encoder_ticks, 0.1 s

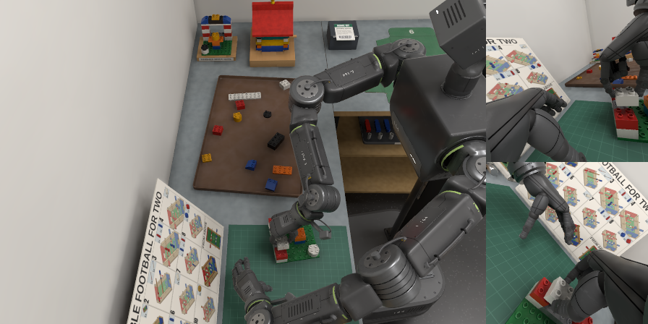R joints 86 -7 -103 83 50 -80 98, 493 154 83, 0 0 -100, 100 1 0, 16, tips 13 19 104, 12 57 105, 6 38 52, -9 35 47, -18 35 43. L joints 89 36 -140 48 -162 -69 -85, 577 230 65, -28 -51 -81, -56 78 -30, 81, tips 13 10 103, 18 -89 104, 3 -90 105, -11 -90 102, -24 -88 86. Torso joints 678. Base. Camera 626 634 1093, -5 -61 -79, -99 14 -5
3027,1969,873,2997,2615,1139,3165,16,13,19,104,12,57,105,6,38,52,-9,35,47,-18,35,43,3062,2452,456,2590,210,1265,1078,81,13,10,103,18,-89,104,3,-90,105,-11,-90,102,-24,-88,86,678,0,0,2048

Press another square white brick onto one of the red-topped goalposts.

2985,1939,891,2940,2577,1132,3149,0,16,50,92,18,28,92,6,38,52,-9,35,47,-18,35,43,3060,2451,457,2587,211,1265,1078,81,13,10,103,18,-89,104,3,-90,105,-11,-90,102,-24,-88,86,680,0,0,2048
